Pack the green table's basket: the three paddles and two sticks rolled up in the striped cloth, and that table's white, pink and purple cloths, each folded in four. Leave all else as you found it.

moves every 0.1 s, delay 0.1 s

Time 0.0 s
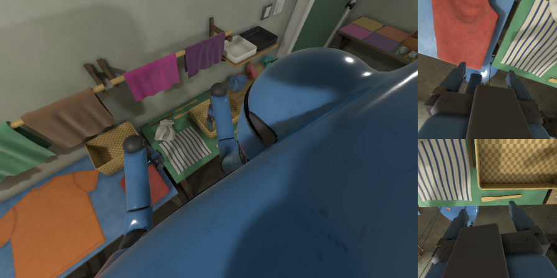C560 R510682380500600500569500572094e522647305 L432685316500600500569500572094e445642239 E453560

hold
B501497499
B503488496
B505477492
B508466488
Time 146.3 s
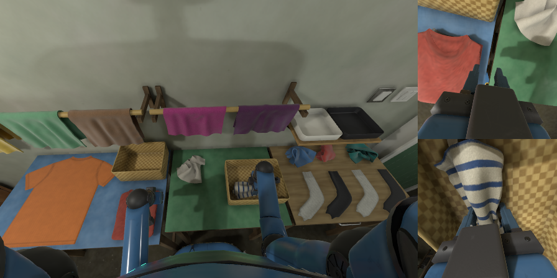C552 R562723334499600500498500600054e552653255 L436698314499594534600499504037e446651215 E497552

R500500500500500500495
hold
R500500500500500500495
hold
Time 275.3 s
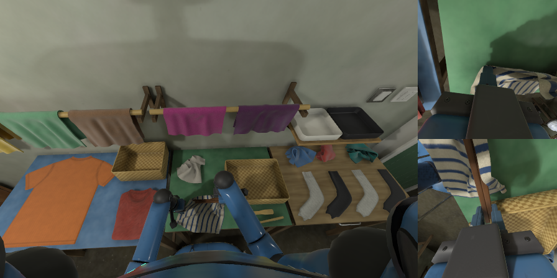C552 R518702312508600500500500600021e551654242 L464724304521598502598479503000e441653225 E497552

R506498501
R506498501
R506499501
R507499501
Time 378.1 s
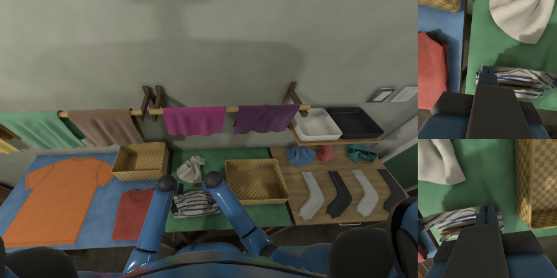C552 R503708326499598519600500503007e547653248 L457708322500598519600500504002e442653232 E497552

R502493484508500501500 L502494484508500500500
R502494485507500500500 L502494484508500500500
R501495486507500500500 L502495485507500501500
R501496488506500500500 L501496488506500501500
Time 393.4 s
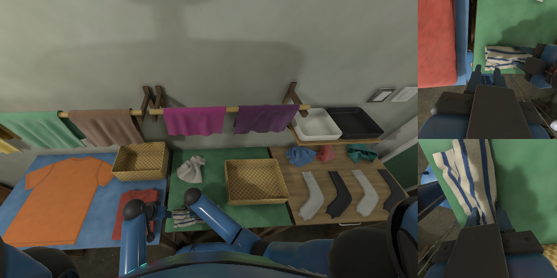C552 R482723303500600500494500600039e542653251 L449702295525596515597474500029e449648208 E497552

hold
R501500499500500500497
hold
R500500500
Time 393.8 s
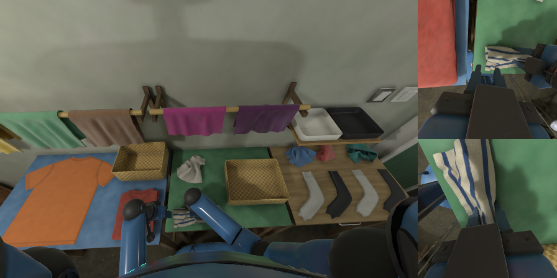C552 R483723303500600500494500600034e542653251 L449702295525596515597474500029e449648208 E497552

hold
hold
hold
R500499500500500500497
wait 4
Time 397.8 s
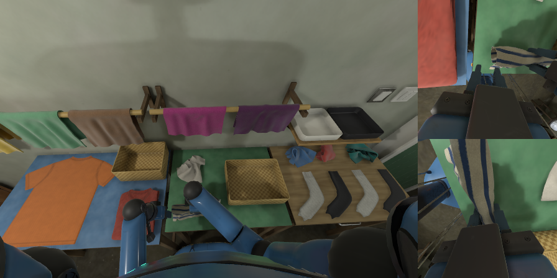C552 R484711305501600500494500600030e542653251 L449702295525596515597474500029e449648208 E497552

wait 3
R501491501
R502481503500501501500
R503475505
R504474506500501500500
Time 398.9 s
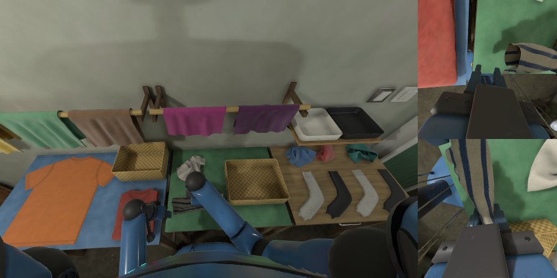C552 R486696309499600500497500600030e542653252 L449702295526596515597474500029e449648208 E497552

R515495509501501500500
R518495510502501500500
R522496510
R526497511502500499500
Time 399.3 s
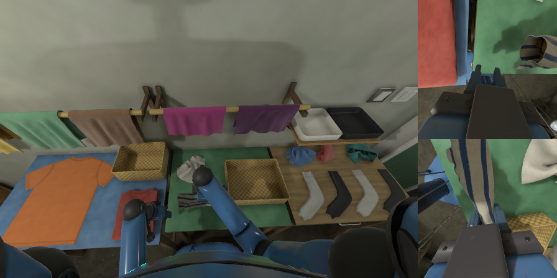C552 R494694313499600502498498600030e543653252 L449702295526596515597474500029e449648208 E497552

R527497511503501500500
R528497511503501500500
R530498512
R529498512503500499500
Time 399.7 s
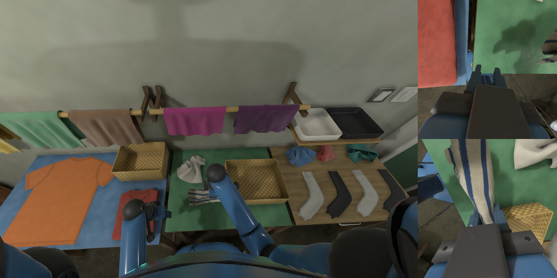C552 R506693318499600505498495600030e547653249 L449702295526596515597474500029e449648208 E497552

R528499511503500500500
R527499510503500500500
R526499510503500500500
R526499510503500499497
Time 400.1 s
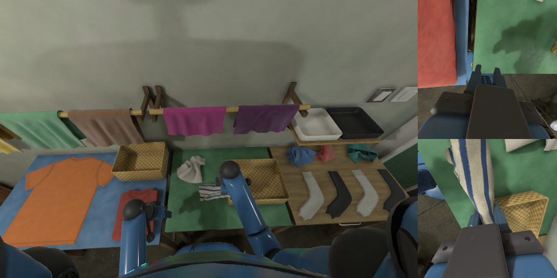C552 R519692322499600509498491600030e549654246 L449702295526596515597474500029e449648208 E497552

R527499511503500499497
R527500511503500500497
R527500511504500500497
R527500511504501500497
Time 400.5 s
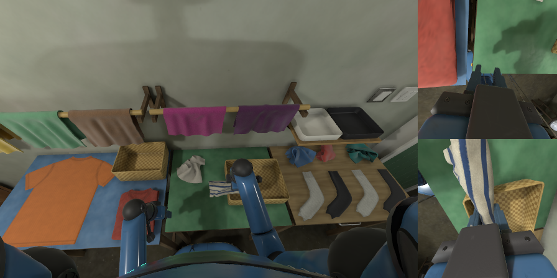C552 R531692327499599513498487599030e551654244 L449702295526596515597474500029e449648208 E497552

R528500511504501500497
R528500510504500499497
R526500509504500499497
R525501510505500500497
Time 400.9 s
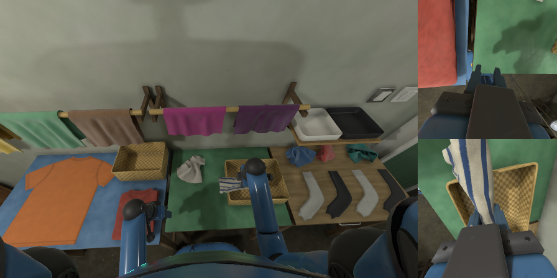C552 R542693331499598519498481598030e551654243 L449702295526596515597474500029e449648208 E497552

R524501510505500500500
R523501509505500500497
R521500508506500500497
R519502508507500500500
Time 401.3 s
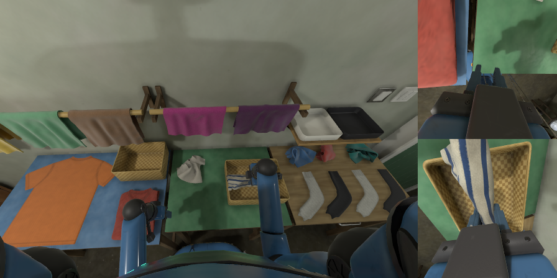C552 R554693336498596527498473596030e551654242 L449702295525596515597474500029e449648208 E497552

R517508508508500500500
R516514507509501500500
R513521506510501500500
R509525505510500500500
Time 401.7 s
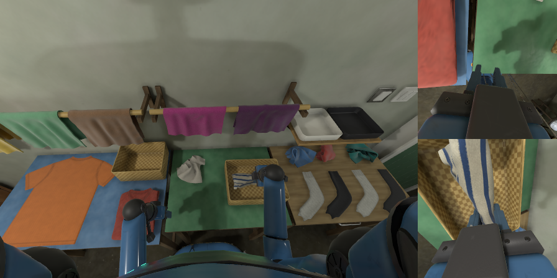C552 R561697339498593537499463593030e550654239 L449702295525596515597474500029e449648208 E497552

R504525502508500500500
R501523500506500500500
R500521499504500500500
R499517499503500501497
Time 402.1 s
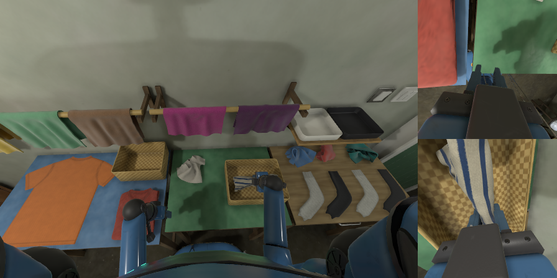C552 R563709340498587548499452587030e549653234 L449702295525596515597474500029e449648208 E497552

R499509500502500500497
R500502499500500500497
R500499499500500500497
R500499500500500500497
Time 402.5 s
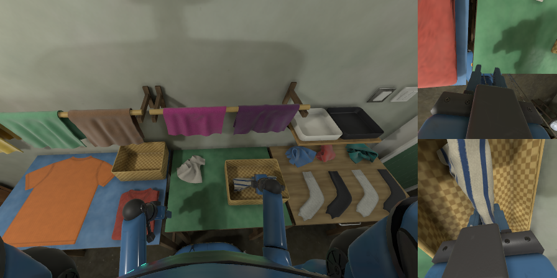C552 R563713340498587550499450587030e549653233 L449702295525596515597474500029e449648208 E497552

R500499500500500500497
R500499500500500500497
R500500500500500500497
R500500500500500500497
R500499500500500500497
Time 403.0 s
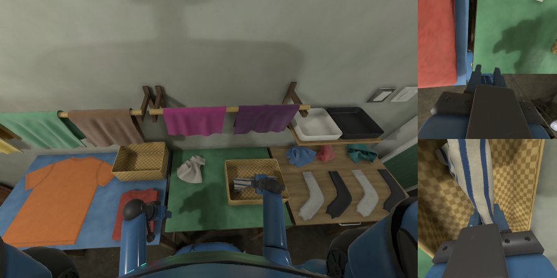C552 R563713340498587550499450587030e549653233 L449702295525596515597474500029e449648208 E497552

R500499500500500500497
R500499500500500500497
R500500500500500500497
R500500500500500500497
R500499500500500500497
hold
R500500499500500500497
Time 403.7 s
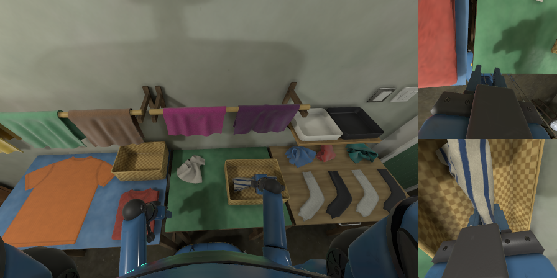C552 R563713340498587550499450587030e549653233 L449702295525596515597474500029e449648208 E497552

R500503498501500500497
R500504497501500500497
R501504496500500500497
R501504496500500499497
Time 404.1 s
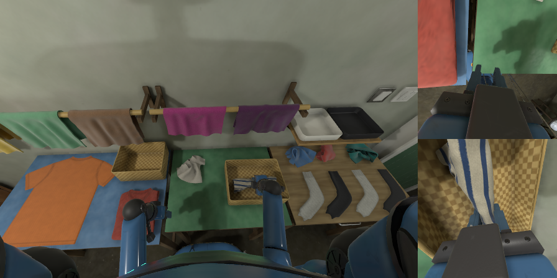C552 R563714339498586551499449586030e549653232 L449702295525596515597474500029e449648208 E497552

R500504496
R500503495499500500500
R500502495498500500500
R500502494498500500500
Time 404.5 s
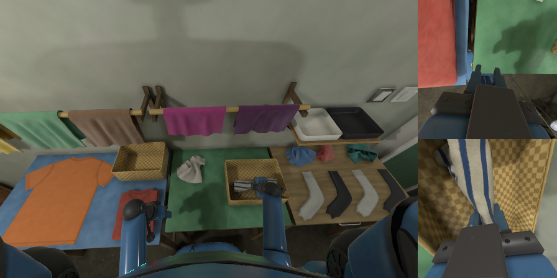C552 R563716337498587550498450587030e548653231 L449702295525596515597474500029e449648208 E497552

R500502494497500500500
R501502494496500500497
R500502494496500500497
R500501494496500500497
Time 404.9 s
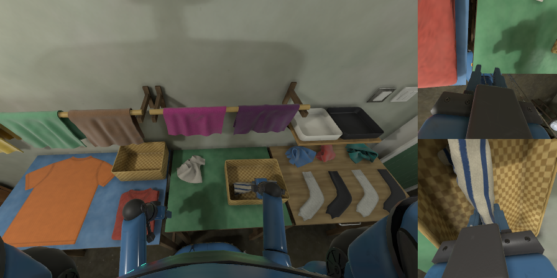C552 R564717335498589545498455589030e548653231 L449702295525596515597474500029e449648208 E497552

R500501494495500500497
R501502494495500500497
R501502493495500499497
R500502493494500499497
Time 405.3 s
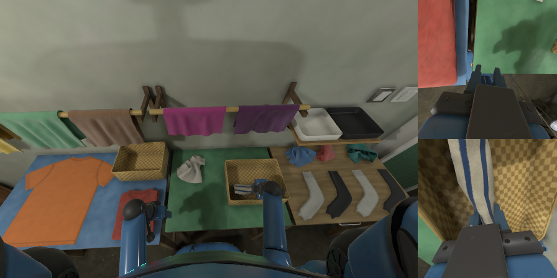C552 R564718332498592538498462592030e548653232 L449702295525596515597474500029e449648208 E497552

R500502493493500500497
R500503493492500500497
R500503494492500500500
R500502496492500499497
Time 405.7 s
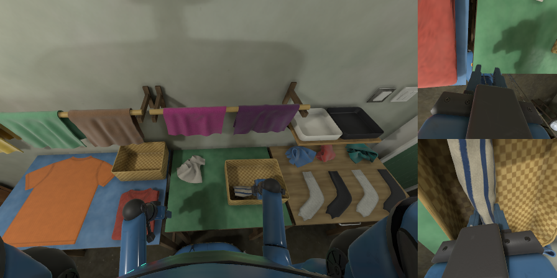C552 R564719329499596528498472596030e549653234 L449702295525596515597474500029e449648208 E497552

R500502496492500499497
R500502496492500500497
R501502496492500500497
R500502496493500500497
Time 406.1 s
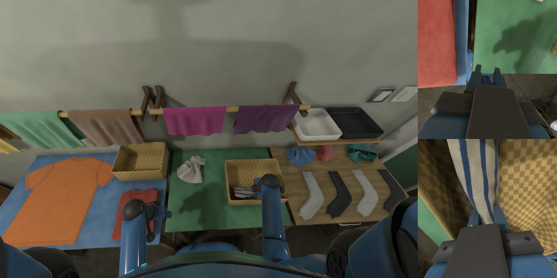C552 R564720327499599516498484599030e550654239 L449702295525596515597474500029e449648208 E497552

R500501497493500500497
R500501498494500500497
R500501499496500500497
R500500499498500499497
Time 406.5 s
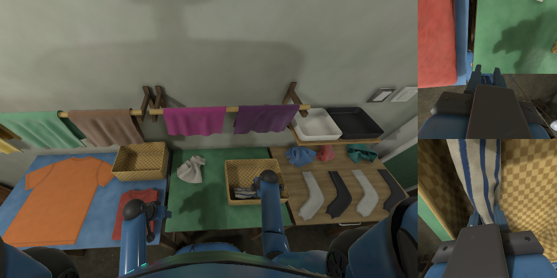C552 R564721326499600506498494600030e551654243 L449702295525596515597474500029e449648208 E497552

hold
hold
hold
R500500500500500501497
R500500500500500501497
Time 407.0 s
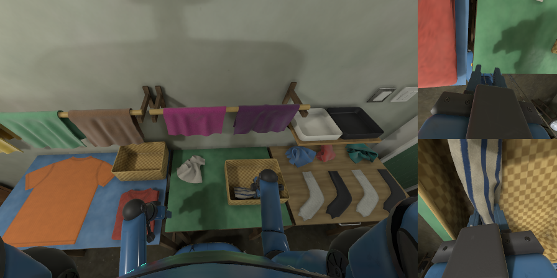C552 R564721326500600505498495600030e551654244 L449702295525596515597474500029e449648208 E497552

hold
R500499499500500500497
R500499499500500500497
R500500500500500500497
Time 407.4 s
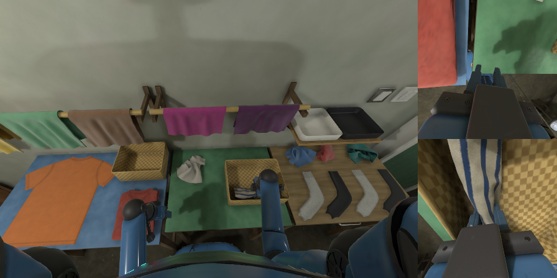C552 R564721325499600505498495600030e551654244 L449702295525596515597474500029e449648208 E497552

hold
hold
R500499500500500500497
hold
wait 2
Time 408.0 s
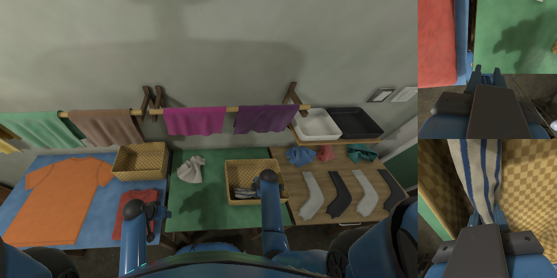C552 R564721326499600505498495600030e551654244 L449702295525596515597474500029e449648208 E497552

R500500500500500500497
R500500500500500500497
R500500500500500500497
R500500500500500500497
R500499500500500500497
R500499499500500500497
R500500499500500500497
R500500500
hold
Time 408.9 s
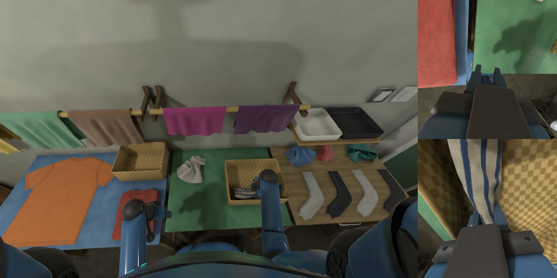C552 R564721325500600505498495600030e551654244 L449702295525596515597474500029e449648208 E497552

R500500500500500500497
hold
R500499500500500500497
R500499500500500500497
R500500500500500500497
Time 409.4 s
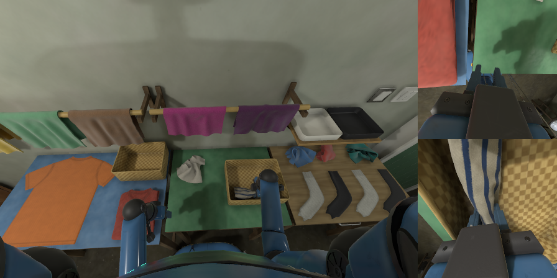C552 R564721326500600505498495600030e551654244 L449702295525596515597474500029e449648208 E497552

hold
hold
R500499500500500500497
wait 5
R500501499499500500500
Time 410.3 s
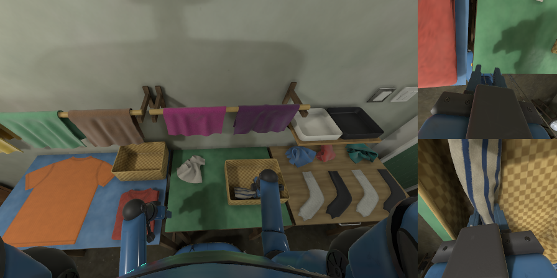C552 R564721326500600505498495600030e551654244 L449702295525596515597474500029e449648208 E497552

R500502499498500500500
R500502499497500500500
R500499500500500500500
R500499500
